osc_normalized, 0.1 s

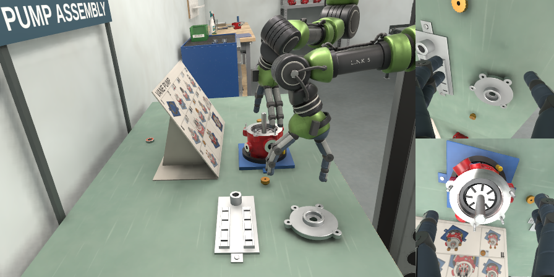R 341 68 992, 5 7 -100, -40 92 5, 126, tips 0 -75 146, 12 74 147, -12 74 147. L 267 280 928, 22 17 -96, -96 -15 -24, 112, tips 0 65 145, 12 -64 146, -12 -64 147. Base. Camera 328 933 1319, 20 -89 -41, -98 -18 -9

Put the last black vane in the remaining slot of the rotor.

[0.000, 0.000, 0.000, 0.000, 0.000, 0.000, -1.00, 0.000, 0.000, 0.000, 0.000, 0.000, 0.000, 0.000, 0.000, 0.000, -0.008, 0.050, -0.016, -0.038, -0.004, 0.233, -0.77, 0.000, 0.000, 0.000, 0.000, 0.000, 0.000, 0.000, 0.000, 0.000, 0.000, 0.000, 0.000]
